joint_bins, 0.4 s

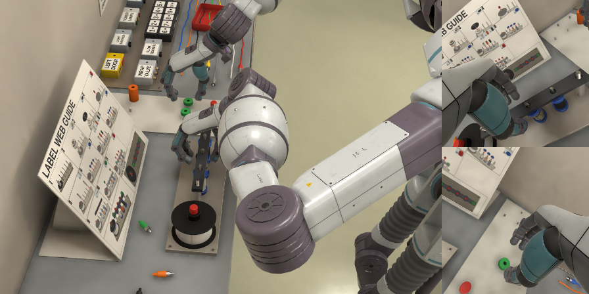R joints 93 60 -107 118 36 -57 79, 636 -240 945, 1 1 -100, 100 -1 1, 47, tips 22 24 153, 33 91 154, 9 92 155. L joints 82 39 -93 125 32 -85 89, 564 28 967, 0 0 -100, -100 0 0, 41, tips 21 -27 153, 30 -89 155, 6 -88 154. Torso joints 551. Base. Camera 438 1240 2088, 5 -74 -67, -100 -8 2

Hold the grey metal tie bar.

138 153 134 160 138 114 120 100 128 128 128 128 128 128 128 128 128 125 128 126 126 124 132 128 87 128 128 128 128 128 128 128 128 128 128 128 128 128
